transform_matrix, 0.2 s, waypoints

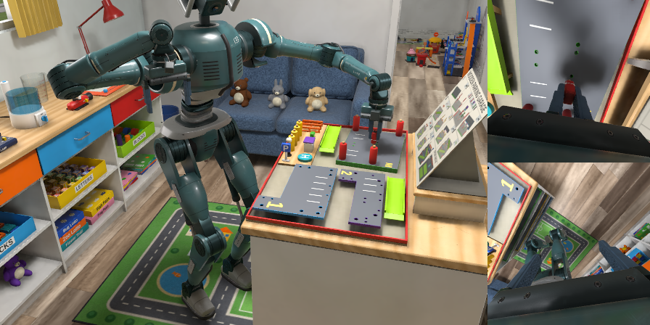R 239 -313 347, 0 -1 -100, -19 -98 1, 110. L 492 414 89, 0 0 -100, 93 38 0, 17. Base. Camera 1329 -993 800, -67 59 -46, 68 74 -3
right matrix: 0.981 -0.194 -0.004 0.239 -0.194 -0.981 -0.006 -0.313 -0.003 0.007 -1.000 0.347; gripper: 0.110
left matrix: -0.378 0.926 0.004 0.492 0.926 0.378 -0.002 0.414 -0.003 0.003 -1.000 0.089; gripper: 0.017
base: 0.000 0.000 0.000

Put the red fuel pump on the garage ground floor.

right matrix: 0.981 -0.194 -0.004 0.239 -0.194 -0.981 -0.006 -0.312 -0.003 0.007 -1.000 0.347
left matrix: -0.418 0.908 0.004 0.495 0.908 0.418 -0.001 0.415 -0.002 0.003 -1.000 0.076; gripper: 0.000
